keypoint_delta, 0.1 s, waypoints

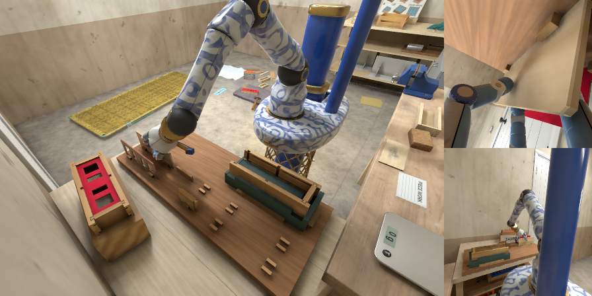R -238 462 549, -54 71 46, -65 0 -76, 14, tips 0 -15 146, 12 7 147, -13 7 147. Base. Camera 544, -1 65 76, 100 1 0

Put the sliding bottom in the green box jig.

R501500499493498494505498507t500505500i495497500m504498500 B500500500
